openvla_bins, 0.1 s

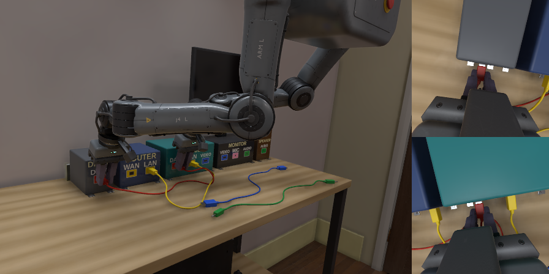R -84 99 1009, -28 86 43, 75 -8 65, 18. L -290 120 830, -28 86 43, 75 -8 65, 18. Base. Camera 347, 6 -98 -19

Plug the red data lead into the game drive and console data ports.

126 127 129 128 128 128 0 127 128 129 129 128 128 0 128 128 128
